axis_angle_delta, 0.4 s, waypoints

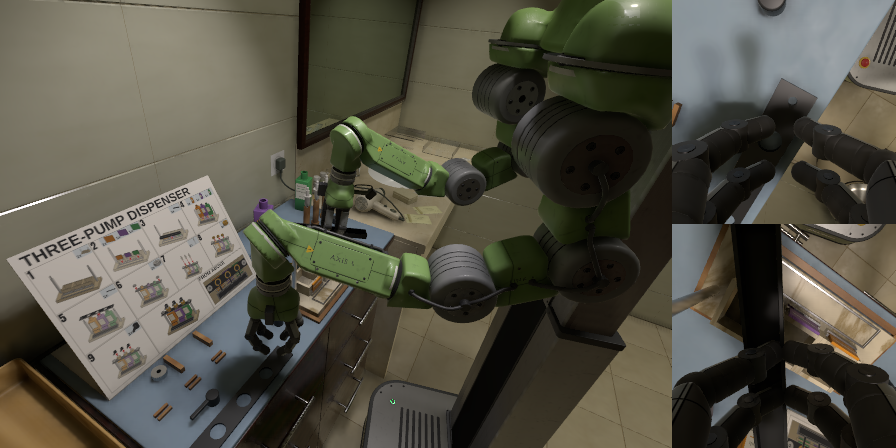R 426 -76 170, 11 -1 -99, -32 95 -4, 0, tips 18 -7 146, 18 6 146, -18 6 145, -18 -7 146. L 462 231 84, 0 -1 -100, -98 -19 0, 12, tips 18 14 146, 18 -14 147, -18 -14 146, -18 14 147. Base. Camera 287 656 650, 15 -84 -52, -97 -22 8

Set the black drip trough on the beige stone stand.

right position: -2.4 1.6 -0.2; rotation: -0.13 -0.03 0.99 41.9; thumb: 0.0 2.1 -1.2; index: 0.0 -3.0 -2.0; middle: 0.0 -2.9 -1.8; ring: 0.0 3.0 -1.9
left position: -0.1 0.1 0.0; rotation: 0.00 -0.42 -0.91 0.3; gripper: 1.2; thumb: 0.0 0.0 0.0; index: 0.0 -0.1 0.1; middle: 0.0 0.0 0.0; ring: 0.0 0.0 0.0
base: 0.0 0.0 0.0
